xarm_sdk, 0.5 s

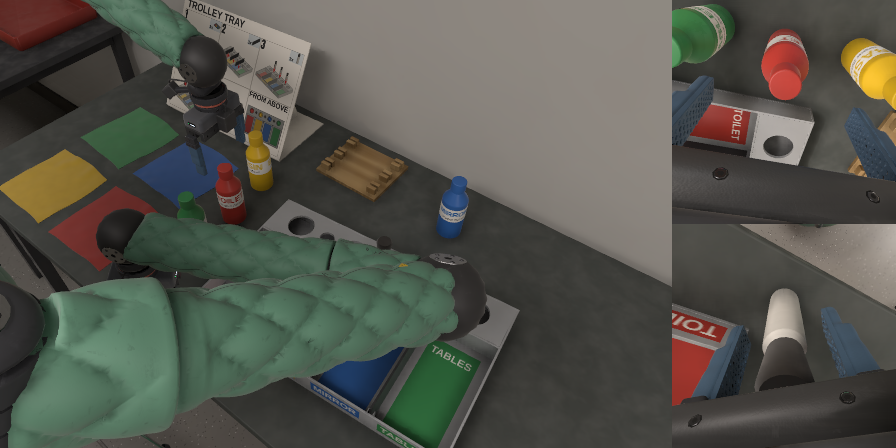R 346 26 66, 0 0 -100, -65 76 0, 60. L 637 130 199, 0 -1 -100, 100 9 0, 110. Base. Camera 121 -577 922, 52 41 -75, 62 -79 0
right.set_servo_cartesian([346.2, 25.8, 66.1, 179.9, -0.3, -139.7])
right.set_gripper_position(465)
left.set_servo_cartesian([636.7, 129.5, 198.9, 179.9, 0.4, 95.3])
left.set_gripper_position(850)
base.move(0.0, 0.0, 0.0)

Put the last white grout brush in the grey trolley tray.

right.set_servo_cartesian([346.0, 25.6, 66.4, 179.9, 0.1, -139.6])
right.set_gripper_position(109)
left.set_servo_cartesian([636.7, 129.5, 198.9, 180.0, 0.4, 95.3])
